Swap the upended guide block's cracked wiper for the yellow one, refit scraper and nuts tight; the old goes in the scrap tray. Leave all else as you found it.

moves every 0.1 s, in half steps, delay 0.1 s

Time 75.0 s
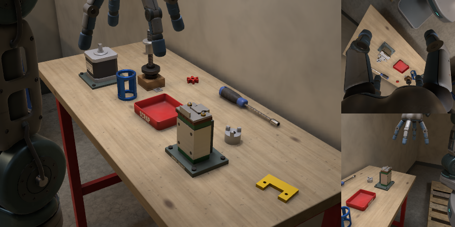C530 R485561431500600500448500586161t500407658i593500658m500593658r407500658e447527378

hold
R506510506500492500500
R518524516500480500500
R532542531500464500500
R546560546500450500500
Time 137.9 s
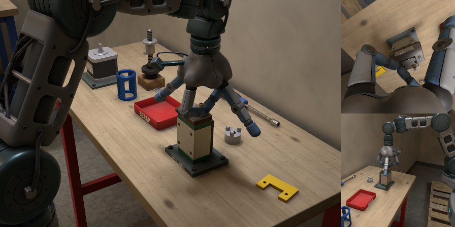C530 R518615445500600500553499585002t500490628i623500639m500510628r377500639e468536395

R500500500500382500500i495500504r505500504
R500500500498384499500t500504497i495500504m500495495r507500505
R500500500498384499500i493500505m500494495r507500505e503510497
R500500500500382500500i493500505m500494494r507500505
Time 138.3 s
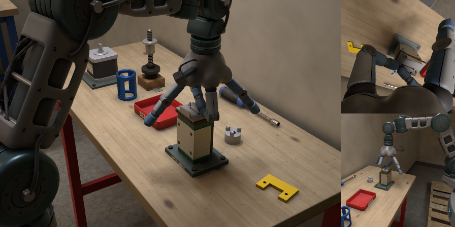C530 R518615445500600500468500595002t500490628i617500644m500510628r383500644e468537394

R500500500500382500500t500504496i493500505m500493494r507500505
R500502500500394500500t500503497i496500503m500495495r505500503
Rt500501499i501500499m500498498r499500499
R500500500500502500500t500499500i504500497m500501500r496500497
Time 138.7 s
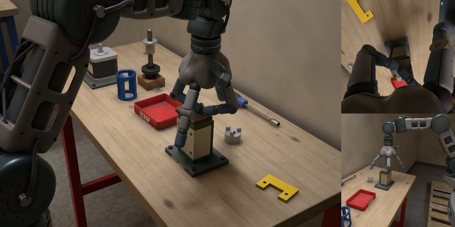C530 R518615445500600500406500534002t500490627i609500650m500511627r392500650e469539393

R500500500500558500500t500496500m500504500
R500502500500598500500r497500498
R500500500500616500500i504500497r495500497
R500500500500618500500i507500495r492500494e499500502
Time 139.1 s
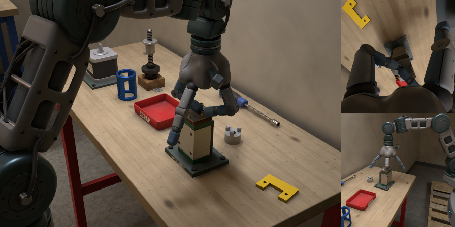C530 R518615445500600500433500574009t500486627i613500647m500514627r387500647e469537394

R500498500500618500500i508500493r492500493
R500500500500618500500i507500494r493500494
R500500500500618500500i505500496r495500496
R500500500500616500500t500505500i503500497m500495500r496500497
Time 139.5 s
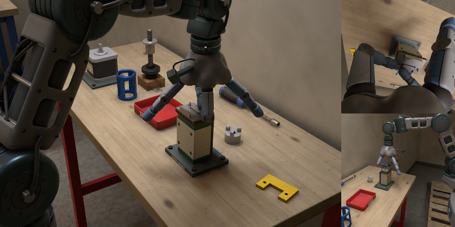C530 R518615445500600500505500600010t500486627i621500641m500514628r379500641e468537394

R500498500500606500500
R500500500500590500500t500505500m500495500
R500500500500554500500t500505500m500495500
R500502500t500502498m500498497r501500501
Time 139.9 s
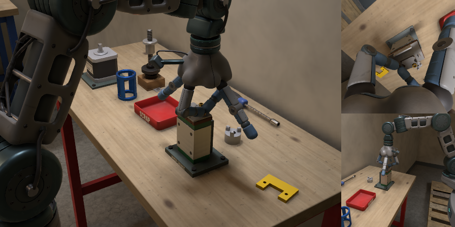C530 R518615445500600500574500567002t500490628i624500639m500511628r376500638e468536395

Rt500502497i498500502m500497496r503500503
Ri496500503r505500504
R502502501500490500500i496500504r505500504
R500500500500450500500i496500504r504500503e504506493
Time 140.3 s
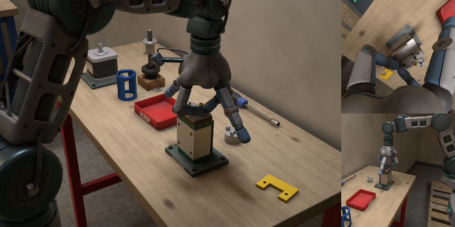C530 R518615445500600500579500561002t500490627i622500640m500511627r378500640e468536395

R500502500500406500500i493500505m500496497r507500505
R500502500500386500500i495500504r507500505
R500502500500384500500t500503497i496500503m500495496
R500502500500382500500i494500504r506500504
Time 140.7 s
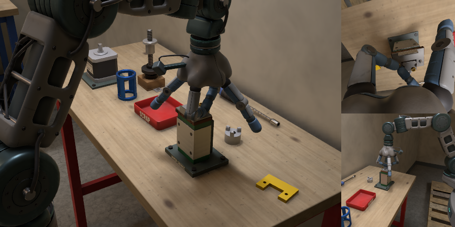C530 R518615445500600500533500594002t500490627i615500645m500511627r385500645e468537394

R500502500500382500500t500504497i494500504m500494495r505500504
R500500500500382500500i493500504r506500504
R500500500498382499500t500504496i493500504m500493494r506500504e504512499
R500502500498384499500i493500504r507500504
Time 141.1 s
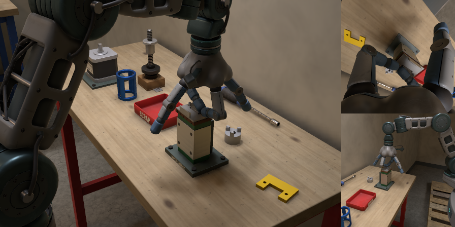C530 R518615445500600501448499585002t500490627i610500649m500511627r391500650e469537394

R500502500500394500500t500504497m500494495r505500503
Rt500501499i501500500m500498499r499500500
R500500500500502500500t500499500i504500498m500501500r496500497
R500502500500558500500t500497500m500504500
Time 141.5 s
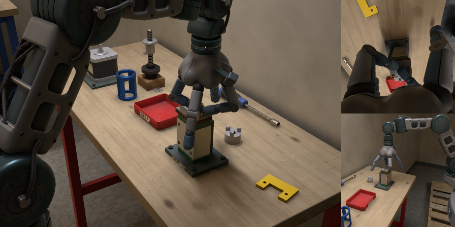C530 R518615445500600500406500533002t500490627i605500652m500511627r395500653e469539393

R500502500500598500500t500496500
R500500500500616500500
R500498500500620500500i505500496r495500497
R500498500500618500500i510500492r492500495
